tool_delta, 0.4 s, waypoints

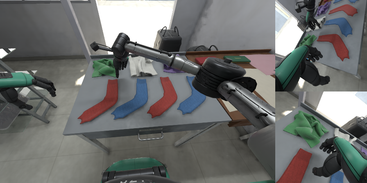R -112 371 453, -14 99 -9, -8 8 99, 62, tips 15 9 125, 21 86 125, 4 85 125, -12 86 122, -27 88 109. L -354 303 205, 1 100 0, -64 0 -76, 62, tips 15 -8 124, 21 -85 125, 4 -85 125, -12 -86 122, -27 -88 109. Base. Head -5 42. Camera 1266, 1 77 63, 100 -1 0

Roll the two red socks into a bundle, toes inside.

R536479488500483497501t500500500i500500500m500500500r500500500l500500500 L500500500500500500499t500500500i500500500m500500500r500500500l500500500 E500501
